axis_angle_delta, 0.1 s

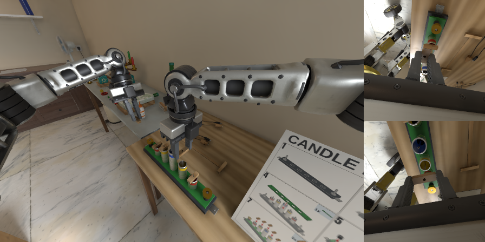R 378 106 946, 0 -1 -100, 88 -47 0, 43. L 462 320 971, -20 -33 -92, 86 -51 0, 13. Base. Camera 124 27 1243, 78 25 -58, 30 -95 0

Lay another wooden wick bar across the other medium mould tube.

right position: 0.1 0.0 -1.2; rotation: 0.68 -0.73 -0.04 0.3; gripper: 3.3
left position: 0.0 0.0 0.0; rotation: 0.00 -0.66 0.75 0.1; gripper: 0.0
base: 0.0 0.0 0.0
